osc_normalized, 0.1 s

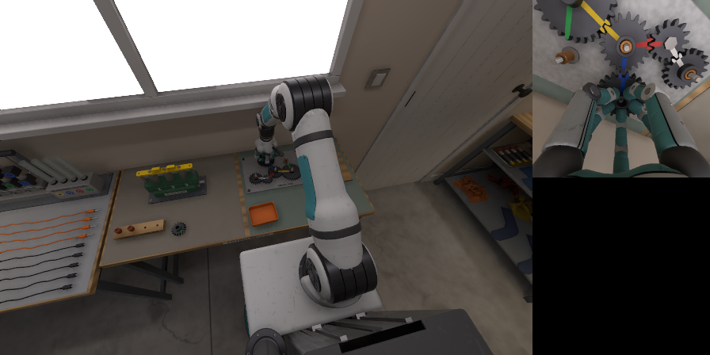R 658 36 53, 4 0 -100, 39 92 1, 21, tips 0 -18 146, 18 -5 146, 11 15 146, -11 15 146, -17 -6 146. Base. Head -12 56. Camera 13 172 854, 54 -12 -83, -21 -98 0

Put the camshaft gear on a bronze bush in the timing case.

[0.000, -0.002, -0.019, 0.000, 0.010, 0.000, 0.93, 0.000, 0.000, 0.000, 0.000, 0.000, 0.000, 0.000, 0.000, 0.000, 0.000, 0.000, 0.000, 0.000, 0.000, 0.000, 0.000, 0.000, 0.000, 0.000, 0.000]
